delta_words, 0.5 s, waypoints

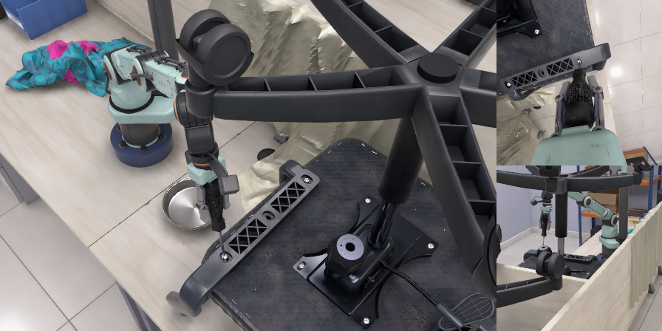R -55 694 450, 9 98 -17, -71 -6 -70, 31. Camera 1828, 0 79 61, 100 0 0

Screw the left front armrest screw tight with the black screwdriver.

R up 2 tipnear 6 ccw 66 tipleft 12 close 9
